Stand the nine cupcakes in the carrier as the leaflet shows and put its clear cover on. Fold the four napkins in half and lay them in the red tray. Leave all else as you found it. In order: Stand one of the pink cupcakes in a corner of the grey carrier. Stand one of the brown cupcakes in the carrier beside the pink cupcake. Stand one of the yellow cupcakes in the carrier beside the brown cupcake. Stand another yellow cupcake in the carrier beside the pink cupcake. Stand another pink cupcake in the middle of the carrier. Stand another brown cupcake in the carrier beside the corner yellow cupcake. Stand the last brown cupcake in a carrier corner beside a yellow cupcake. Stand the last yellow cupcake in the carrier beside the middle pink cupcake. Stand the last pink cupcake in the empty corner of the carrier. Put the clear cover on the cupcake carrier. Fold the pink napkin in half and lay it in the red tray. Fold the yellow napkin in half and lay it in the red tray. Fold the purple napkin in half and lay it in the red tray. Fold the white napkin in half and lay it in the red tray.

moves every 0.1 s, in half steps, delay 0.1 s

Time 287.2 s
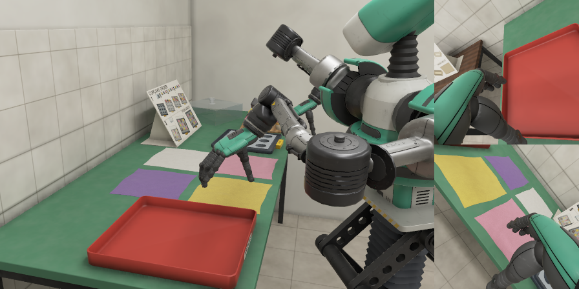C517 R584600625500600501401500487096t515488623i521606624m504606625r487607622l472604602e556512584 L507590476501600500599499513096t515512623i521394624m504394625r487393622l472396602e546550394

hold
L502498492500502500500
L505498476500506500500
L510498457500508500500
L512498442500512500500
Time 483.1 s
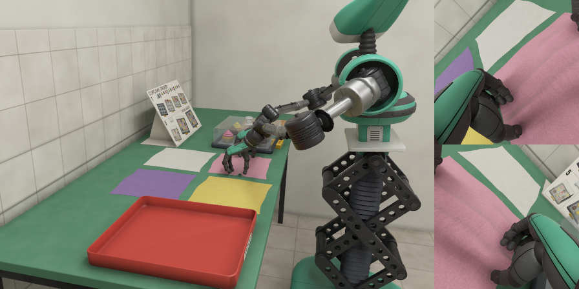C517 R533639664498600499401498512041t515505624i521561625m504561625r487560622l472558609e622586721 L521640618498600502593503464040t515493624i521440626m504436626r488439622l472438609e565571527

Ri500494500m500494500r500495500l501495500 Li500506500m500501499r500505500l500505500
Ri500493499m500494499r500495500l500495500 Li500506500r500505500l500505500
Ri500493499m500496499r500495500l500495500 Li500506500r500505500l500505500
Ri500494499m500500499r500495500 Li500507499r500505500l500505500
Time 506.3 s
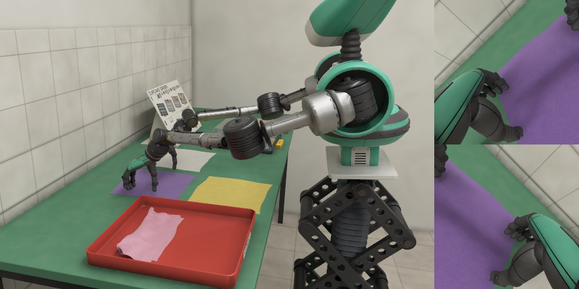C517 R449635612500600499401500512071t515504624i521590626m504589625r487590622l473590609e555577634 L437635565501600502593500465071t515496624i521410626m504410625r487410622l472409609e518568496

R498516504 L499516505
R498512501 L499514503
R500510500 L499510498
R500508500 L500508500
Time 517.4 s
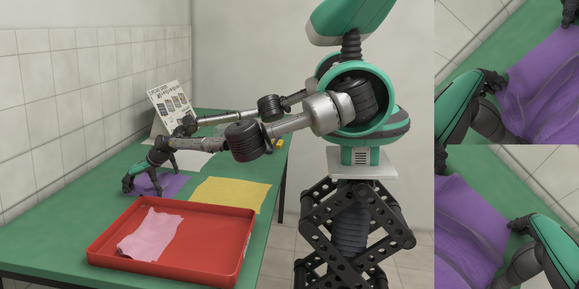C517 R448639613497600499401497512096t516485622i521606624m504607625r487607622l472605602e555578631 L436639565498600503593503464096t518515621i521402625m504403625r487403622l473406607e519571497

Rt500503501 Lt498487503i500506501m500503500r500507500l500504502
Rm500499500 Ll500505502
Rt499503501 Lt499490501i500504500
hold
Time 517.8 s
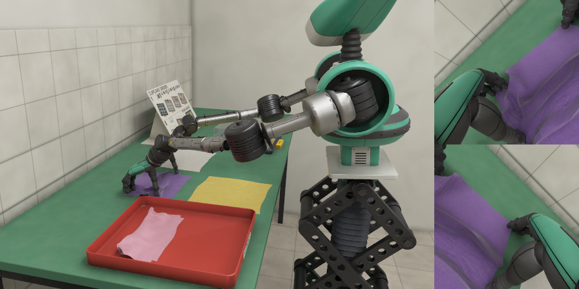C517 R448639613497600499401497512096t515487623i521606624m504607625r487607622l472605602e555578631 L437639566498600502593502465082t516504625i521409626m504405625r487410622l473409609e519570497

R498502501 Lt499494501r500501500
Lm500502500r500502500l499500500
Lt499497500
Rt500502500 Lm500501500
R500500500 Lt500498500i500499500l500499500
R502490499 L502492499r500501500
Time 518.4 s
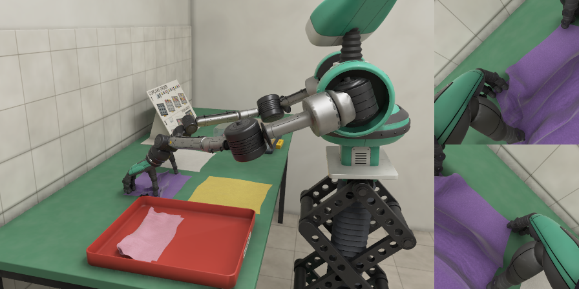C517 R447639613497600499401498512096t515488623i521606624m504606625r487607622l472605602e555578631 L437639565499600502593502465078t515502625i521410626m504407625r487412622l472412610e519570497

R506480499 L505482497l500499500
R508472498t501499500 L505472497
R510470497t500508502i500498501m500497500r500497500l500498501 L509466499t499499500i500501500m500503500r500497500l500497499
R512466497t500511502i500492501m500492500r500491500l500494503 L512464497t499497499m500504500l500497499
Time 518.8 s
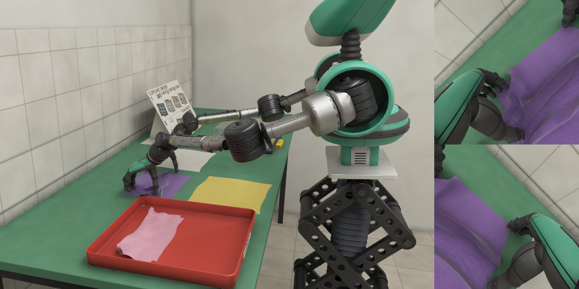C517 R449636612497600499401497512096t515489623i521606624m504606625r487607622l472605602e556578634 L437636565498600503593503465077t516500625i521409626m504407625r487413622l472411609e519569494

R519464496t500510501i500489501m500488500r500488500l500491504 L520464495m500503500
R537470492i500487500m500488500r500489500 L537470488t500499500i500499500m500501500r500500499e501486453
R558476485t500503500i500496500m500495500r500496500l500496502 L555476484t500495501i500503500m500502500e504488440
R574484480t500504500i500495500m500495500r500496500l500495502 L571484479t500499500i500500499m500501500
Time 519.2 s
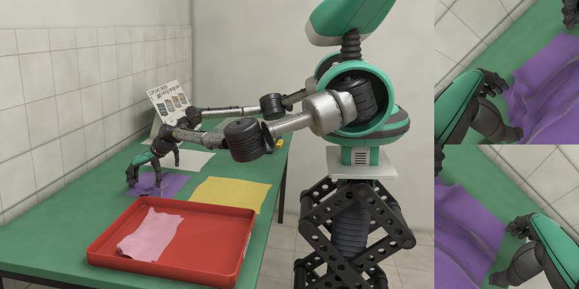C517 R452630611497600499401497512079t515500624i521594625m504595625r487595622l472596606e559578639 L441630564498600503593503465072t515497624i521410626m504410625r487410622l472408608e519567488

R584490477t500508500m500498500r500496500e548512551 L579488477t500499500r500499500
R586492477499502498500t500502500i500498500r500499500 L584490477i500499500m500499500
R588492476t500506500i500498500m500498500r500498500 L584492477
R588494476t500498500i499500500m500499500l501498501 L585494476
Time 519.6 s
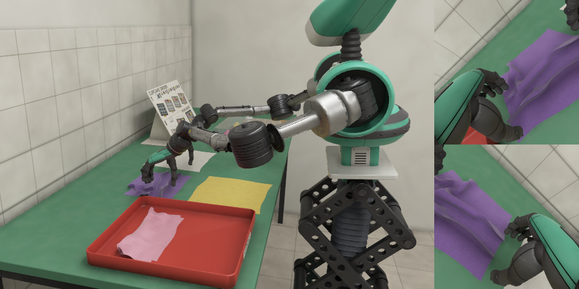C517 R468627607497600499401497512069t515506624i521590625m504591625r487591622l472592608e568581648 L456627560498600503593503465070t515496624i521410625m504411625r487410621l472408608e521567475

R588494476i500499500 L583494475e521494448
R586492477i500501500 L583494475
R585492476 L581492476
R577494478 L577494478499502498500
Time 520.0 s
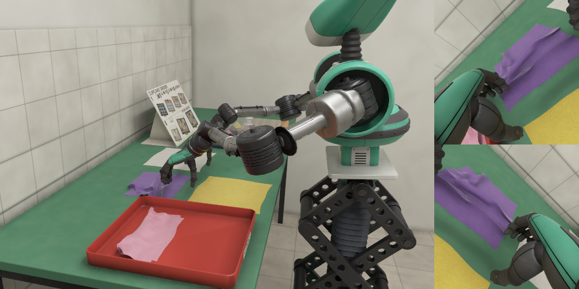C517 R488625602497600499401497513070t515504624i521590625m504590625r487590622l473590609e580583656 L475626554498600503593502464071t515496625i521410626m504410625r487410621l472408608e527566462

R568496481l500501500e530496520 L566494482
R553496488e521494516 L550498487
R538496489l500501500e513496511 L536498490
R519500493l500501500 L519500493
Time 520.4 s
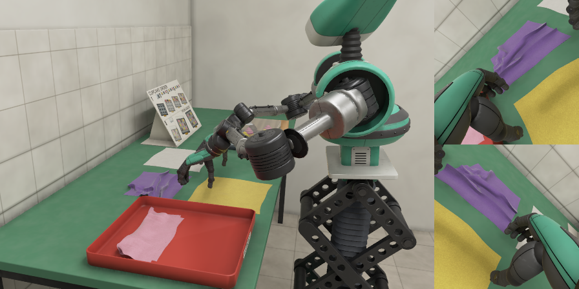C517 R499624599497600499401497513071t515504624i521590625m504590625r487590622l473591609e585582659 L487625551499600503593502464071t515496625i521411626m504410625r487410621l472408608e530566457

R506500499
hold
hold
hold
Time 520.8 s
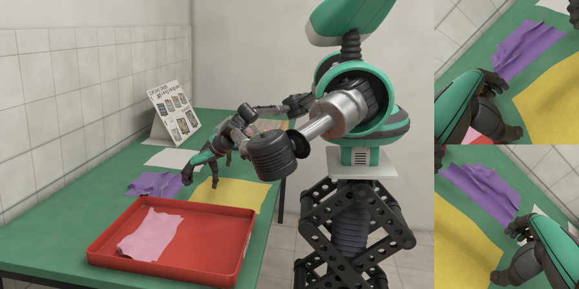C517 R502624598498600499401498513071t515504624i521590625m504590625r487590622l473591609e586582660 L489625550499600502593502464071t515496625i521411626m504410625r487410621l472408608e530566456

B496501498
B484505493
B468509486
R509494495 B457512482
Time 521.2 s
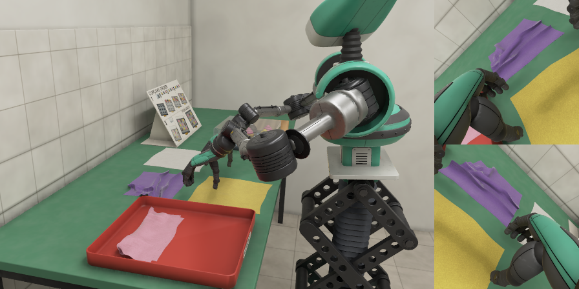C517 R507625598499600498401499515071t515504624i521590625m504590625r487590622l473591609e593582657 L493626550500600502592501462071t515496625i521411626m504410625r487410621l472408608e534566454

B456512482
B466510486
B482506492
hold
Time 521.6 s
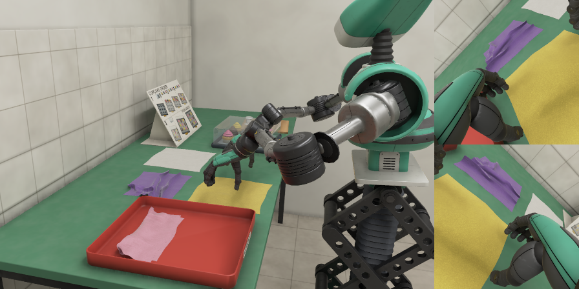C517 R525623593497600499402497518071t515504624i521590625m504590625r487590622l473591609e610582650 L509624546498600503591503458071t515496625i521411626m504410625r487410621l472408608e543566450

hold
hold
hold
hold
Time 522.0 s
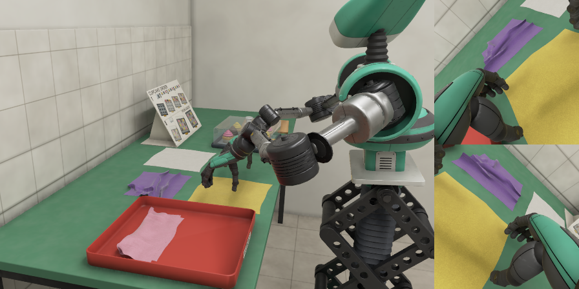C517 R521625595498600499402498519071t515504624i521590625m504590625r487590622l473591609e609582651 L506625547500600502591501458071t515496625i521411626m504410625r487410621l472408608e542566450

hold
hold
hold
hold
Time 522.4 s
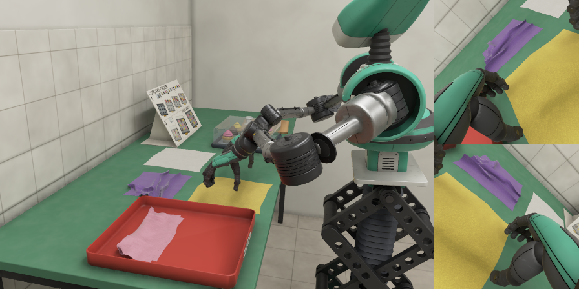C517 R522624594498600499402498518071t515504624i521590625m504590625r487590622l473591609e610582651 L507625547499600502591502458071t515496625i521411626m504410625r487410621l472408608e543566450

hold
R502510499 L503510501
R502522499 L501522502
R502532499 L502532503
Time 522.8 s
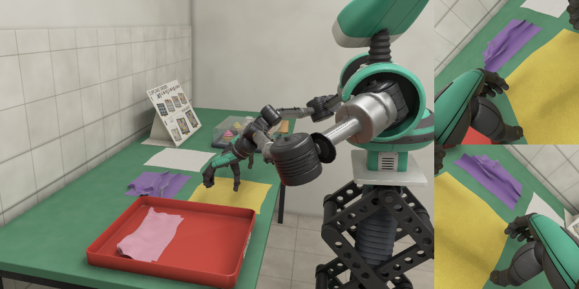C517 R523626594498600499402498518071t515504624i521590625m504590625r487590622l473591609e610582650 L507626547499600502591502458071t515496625i521411626m504410625r487410621l472408608e543567450

R502534499 L502532503
R503536498 L503534505
R503534498500502500500 L502534503
R502530499 L501530502
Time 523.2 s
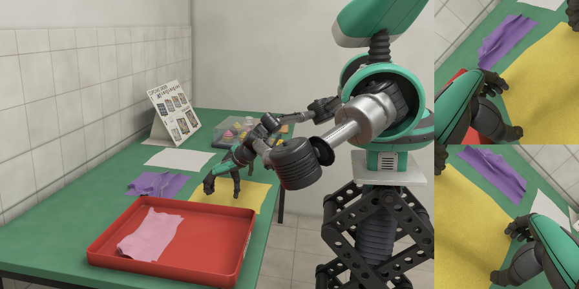C517 R523632594498600499402498518071t515504624i521590625m504590625r487590622l473591609e611584649 L507633548499600502591501458071t515496625i521411626m504410625r487410621l472408608e543570452

R502526499 L501526502
R501518497 L501518502
R499512498 L501512502
R500510500 L500510500
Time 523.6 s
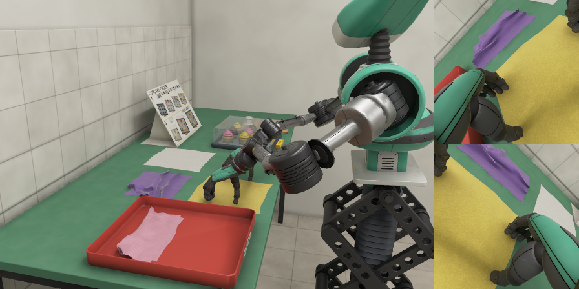C517 R523637593498600499402498519071t515504624i521590625m504590625r487590622l473591609e612586648 L507638548499600502591502458071t515496625i521411626m504410625r487410621l472408608e544572453

R501508502 L500510500
R502508499 L500508500
R500508500 L500506500
L500504500
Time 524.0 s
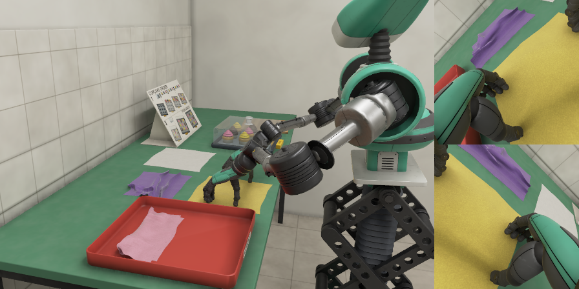C517 R523639593498600499402498519071t515504624i521590625m504590625r487590622l473591609e612587648 L507640548499600502591502458071t515496625i521411626m504410625r487410621l472408608e544573453

hold
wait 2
Rt501503500i500498500m500497500r500498500l500497501 L502504499t500498500i500502500m500503500r500503500l500503501
Rt500505500i500495500m500495500r500496500l500495501 Lt500495500i500504500m500505500r500506500l500505501
Rr500496500l500496500 Li500504500
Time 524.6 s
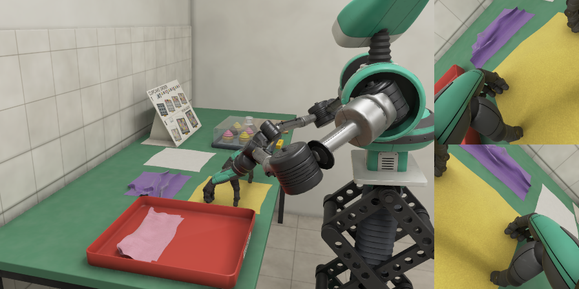C517 R523639593498600499402498519071t515504624i521590625m504589625r487590622l473590609e612587648 L507640548500600502591501458070t515496624i521411626m504411625r487410621l472409608e544573453

R500504500t500506500i500495500m500495500r500496500 L499504498i500504500m500505500r500506500l500505500
Ri500495500m500495500r500495500l499502499 Lt501495500i500504500m500505500r500505500l500504500
Ri500495500m500495500r500495500l499503498 Li500505500m500505500r500505500l500504500
Rt501506500i500495500m500495500r500495500l499508498 Lt500495500i500505500m500505500r500505500l500504500
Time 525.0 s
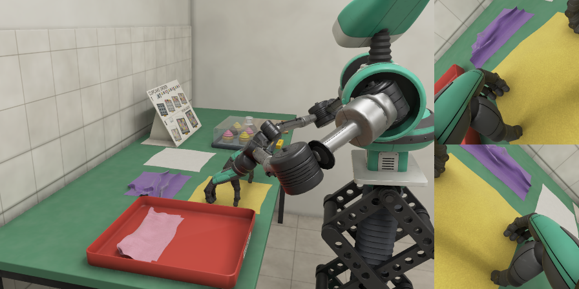C517 R523639593498600499402498519063t514505624i521584625m504583625r488585622l474583611e612587648 L508640548500600502591501458063t515494624i521416626m504417625r487417621l472416609e544573453

Ri500495500m500495500r500495500 Lt500494500i500505500m500505500r500505500l500504500
Rt501502500i500495500m500495500r500495500 Li500505500m500505500r500505500l500504500
Ri500495500m500495500r500495500 Lt500498500i500505500m500505500r500505500l500504500
Ri500495500m500495500r500495500 Li500505500m500505500r500505500l500504500
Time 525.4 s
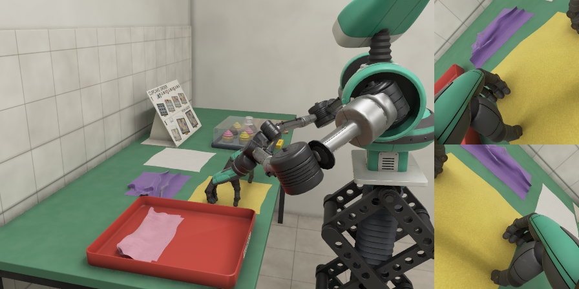C517 R523639593498600499402498519056t514505624i521577625m504577626r488578622l473590609e612587648 L508640548500600502591501458056t515494624i521423626m504423625r487424621l472421609e544573453

Ri500495500m500495500r500494500 Li500505500m500505500r500505500l500504500
Ri500495500m500494500r500494500 Li500505500m500505500r500504500l500504500
Ri500495500r500494500 Li500505500m500505500r500504500l500505500
Ri500495500m499494500r500494500 Li500506500m500505500r500504500l500505500
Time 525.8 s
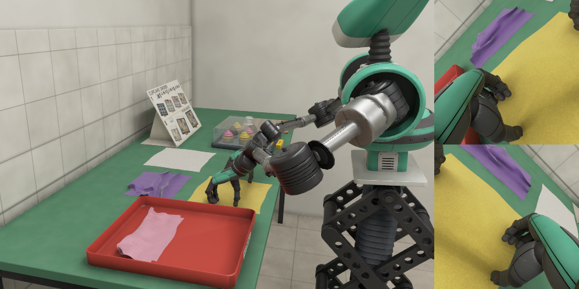C517 R523639593498600499402498519052t514505624i521571625m505573626r488571622l472591609e612587648 L507640548500600502591501458052t515495624i521429626m504428625r487430621l472426609e544573453

Ri500495500m499494500r500494500 Li500506500m500505500r500504500l500505500
Ri500495500m500494499r500494500 Li500506500m500505500r500504500l500505500
Ri500494500m500496499r500494500 Li500506500m500506500r500504500l501505500
Ri500494500m500499499r500494500 Li500506500r500504500l501506500
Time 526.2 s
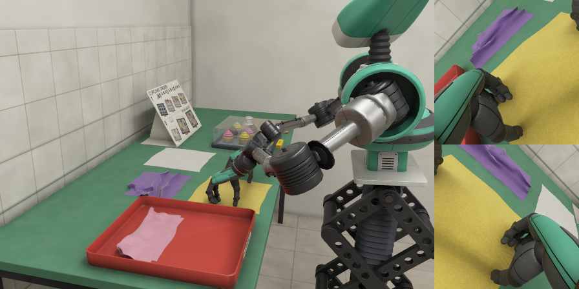C517 R523639593497600499402498519047t515506624i521565626m504570626r488565622l472591609e612587648 L507640548499600502591502458046t515494624i521435626m504431626r487434621l472432609e544573453

Ri500494500r500494500 Li500506499m500506499r500504500l500506500
Ri500494500m500501500r500494500 Li500506500m500501499r500504500l500505500
Ri500494500r500494500 Li500505500r500504500l500506500
Ri500494500r500494499 Li500504500r500504500l500506500
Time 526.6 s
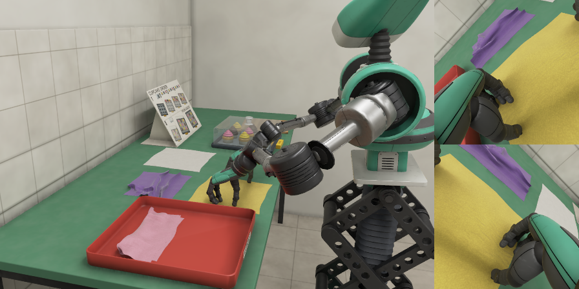C517 R523639593498600499402498519041t515507624i521558626m504569625r488557622l472591609e612587648 L507640548499600502591502458039t515493624i521442625m504436625r487439621l472439609e544573453

Ri500493499r500494499 Li500506499r500504500l500506500
Ri500492499r500494500 Li500507499r500505500l500506500
Ri500492498 Lr500505500l500506500
Rt500506500i500498499r500503500 Li500504499r500505500l500506500
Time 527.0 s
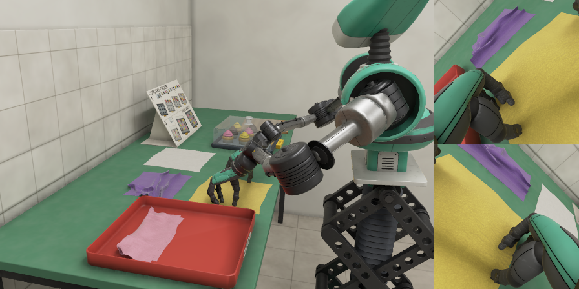C517 R523639593498600499402498519039t515507624i521552626m504569625r488550622l472591609e612587648 L507640548499600502591502458036t515492624i521448625m504434625r487444621l472446610e544573453

Rt501521499i499493497m500495499l500499500 Lt500495500r500502500l500503500
Rt502536494i499487494m500491497 Lt501478498i499506498m500504499l501496500
Rt504545488i498482491m500488496l500498501 Lt503463493i499512494m500508497
Rt504537487i499483491m501488496r500497500l500497501 Lt504453486i498518491m500512496l500496500
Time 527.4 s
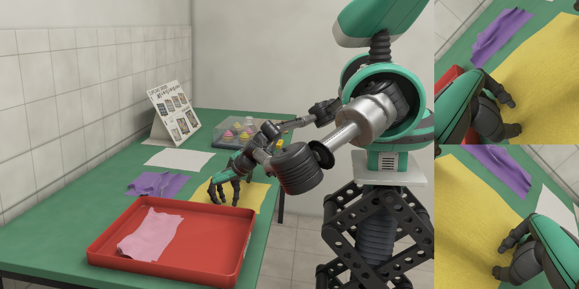C517 R523639593498600499402498519019t515520624i519543623m504564624r488553621l472589609e612587648 L508640548500600502591501458031t514490624i521452624m504434625r487448621l472450610e544573453

Ri500486492m501490498r500494500 Lt504464486i498517491m500512496r500504500l500502500
Rt504524490m500493499l501499500 Lt504475489i497514492m500509498r500505500l500505500
Rt505524490m500495500l501500500 Lt501506505i500497502m500496504
Rt505525489m500495500 Lt502505505m500497504r500503500
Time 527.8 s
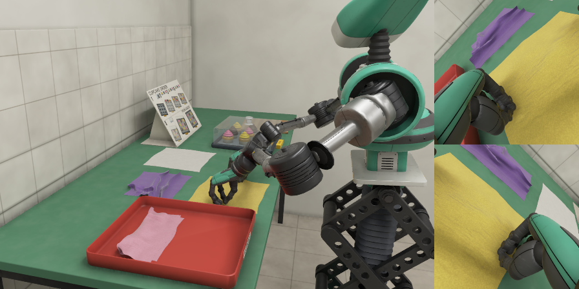C517 R523640593498600499402498519000t514536621i520542623m505551621r488548622l472587610e612587648 L507640548499600502591501458000t513461619i521457623m504448621r487450622l472448610e544573453

Rt505525489l500499500 Lt502502504m500499504
Rt502497503i501503501m499505504l500498500 Lt502496501
Rt502499503m499502504l500497499 Lm500504501
R500496500t502501503l500497499 L502500499t502494500m500505500
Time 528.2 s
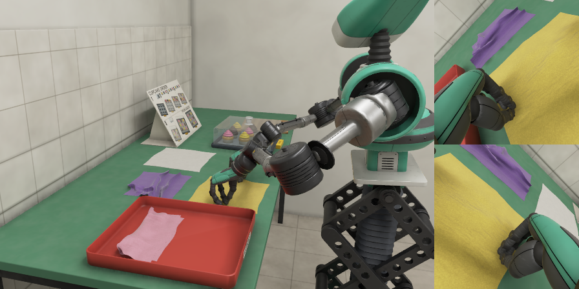C517 R523639593498600499402498519000t514537622i521545624m504550623r488547621l473586610e612587648 L507640548499600502591502458000t513464624i521454624m504446626r487453622l472451610e544573453

R500492500m500497501l500497500 L502496499t502494500m500503499
R500488500t501504501m500496500l500495500 L500490500m500500499
R498484501t501505500l500494500 L498484501t501493500
R498484501t501506500i499502501l500496500 L498482501t501492499
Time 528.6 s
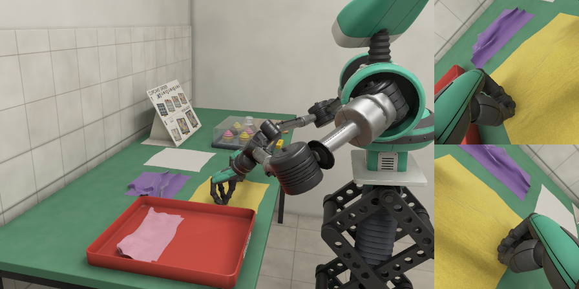C517 R523638593498600499402498519000t514538625i522548625m504548625r488547621l473580609e612587648 L507639548499600502591502458000t514461625i521452625m504448625r487453622l472451610e544572453

R498484501t501507499l500495500 L499484498
R498486501t501498499i500509501m500507500r500511501l499485501 L500488500t502503499i500492501m500497500r500492500l500491500
Rt500491499i500511499m500513500r499518502l500488500 L500494500500502500500t502509499i501487501m500491500r500483502l499486500
Rt500485499i500515499m500518500r500519500l500497500 Lt502515499i500484500m500487500r500484500l499479500
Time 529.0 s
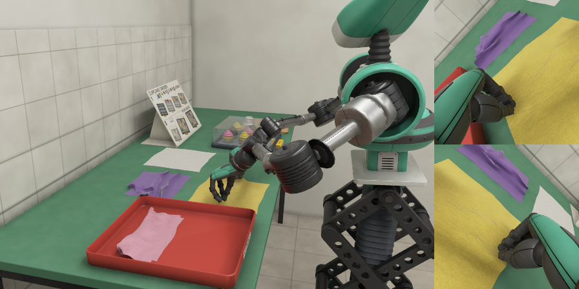C517 R523635594498600499402498519000t515540625i521552626m504549626r488549622l472573610e611586648 L507636548499600502591502458000t513459625i521451625m504447625r487452622l472450610e544572453

Rt500482500i500517499m500519500r500518500l501509499 Lt501518500i500480499m500487500r501485500l500483500
Rt500481500i500520500m500519500r500516499l500515500 Lt500519500i499484499m500485500r501486499l501483500
Rt500481500i500519500m501516500r500518499l500517500 Lt500519500i499480500m500484501r500483500l501482499
Rt500481500i500519499m501518500r500514500l501515500 Lt500519500i500481500m500482501r500479500l501484500
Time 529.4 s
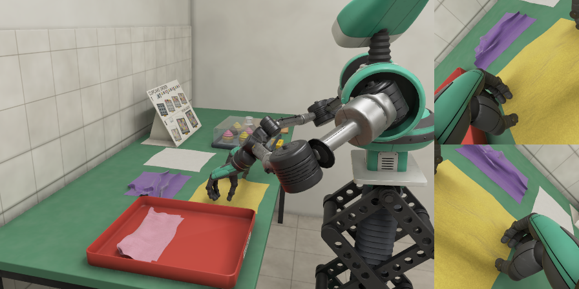C517 R523635594498600499402498519039t515519624i521574626m504574625r487575622l472578610e611586648 L507636548499600502590502457037t515480625i521428625m504429625r488430622l472425610e544572452

Rt500484500i500516500m500517500r500516500l501512498 Lt500516500i500482500m500481500r500483500l501487498
Ri500510500m500512500 Lr500486499
Rl500505498 Ll500496499
hold
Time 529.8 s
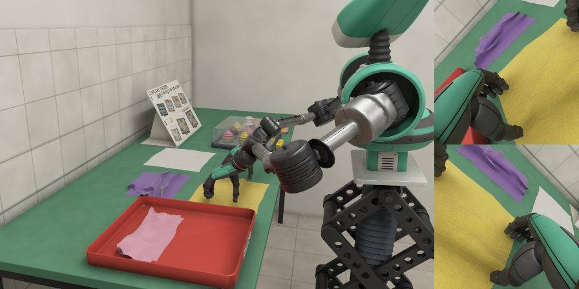C517 R523635594498600499402498519076t515501624i521592626m504592625r487592622l473592608e611586648 L507636548499600502590502457075t515498625i521408626m504408625r488409622l473409608e544572452

Rl500501500 Lr500499500
Ll500498499
Rl500500501
hold
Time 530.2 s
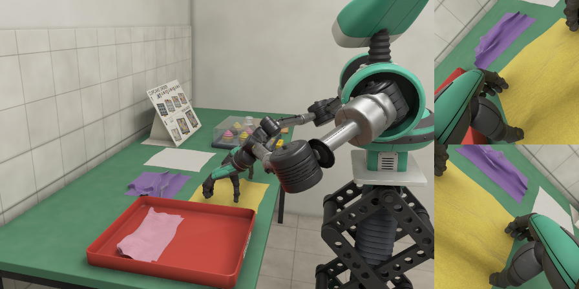C517 R523635594498600499402498519077t515500624i521593626m504593625r487593622l473594607e611586648 L507636548499600502590502457076t515499625i521408626m504407625r488407621l473407608e544572452

Rl500501500
hold
hold
R500504500 L500504500
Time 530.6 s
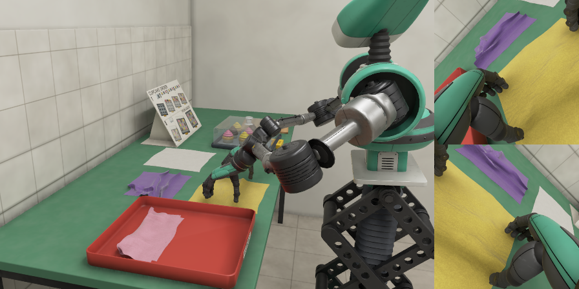C517 R523635594498600499402498519077t515500624i521593626m504593625r487593622l473594607e611586648 L507636548499600502590502457076t515499625i521408626m504407625r488407621l473408608e544572452

R500508500 L500508500
R502512499 L500512500
R500510500 L500510500
R500510500 L500510500
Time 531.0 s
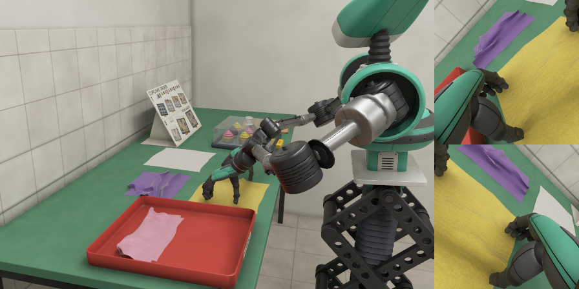C517 R523637594498600499402498519077t515500624i521593626m504593625r487593622l473595607e612586648 L507638548499600502590502457076t515499625i521408626m504407625r488407621l473408608e544572453

R500510500 L500510500
R502512499 L500512500
R500512500 L500510500
L500506500
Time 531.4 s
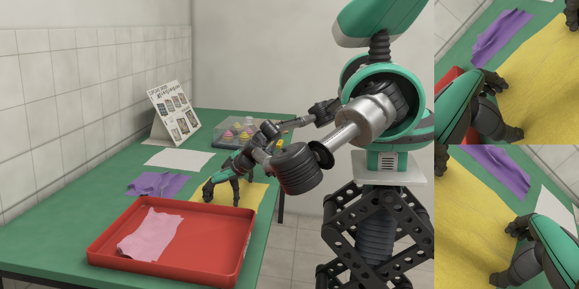C517 R523639593498600499402498519077t515500624i521593626m504593625r487593622l473595607e612587648 L507640548499600502590502457077t515499625i521408626m504407625r488407621l473408608e544573453

hold
hold
Rt500503500i500498500m500498500r500498500 Lt501499500i500501500m500502500r500502500l499499500
Rt501507501i500497500r500495500l500495502 Lt501498500m500501500r500506500l499502501
Rt501515501i500494501m500496500 Lt501490500i500505500m500503500
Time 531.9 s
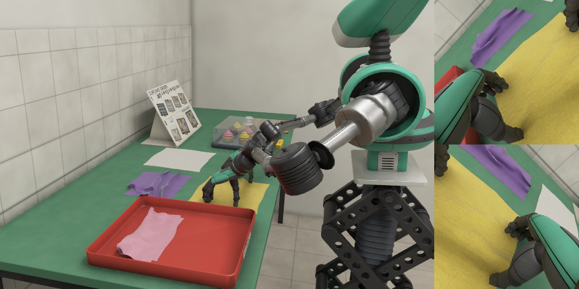C517 R523639593498600499402498519076t515500624i521591626m504591625r487591622l473594607e612587648 L507640548500600502590501457076t515499625i521408626m504408625r488409621l473408608e544573453

Rt501521500i500491500m500495499r500495500l500495502 Lt501499500i500501500m500501500r500501500l499500500
Rt501517500i500494500m500496500 Lt501491500i500504500m500503500r500503500l500503500
Rt501497499i500504499m500502500r500503500l500503499 Lt501485500i500506500m500505500r500503500l500503500
Rt500491499 Lt501489500i500505500m500504500l500503500
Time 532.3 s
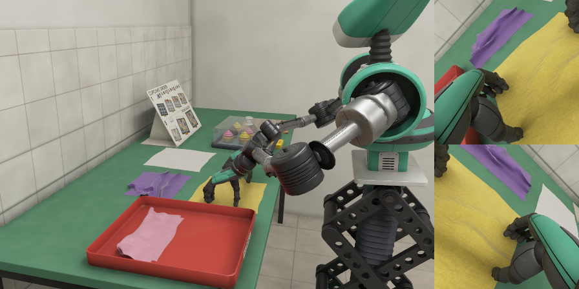C517 R523639593498600499402498519061t515510625i521585626m504587625r487587622l473589609e612587648 L507640548500600502590501457070t514496624i521413626m504411625r488413621l473414610e544573453

Rt500489499 Lt501492500i500502500r500504500l500501499
Rt500491499 Li500501500m500503500r500505500l499501499
Rt500492500 Lt501495500m500502500l499500498
R500500500 L500500500500500500500t501496500l499499498
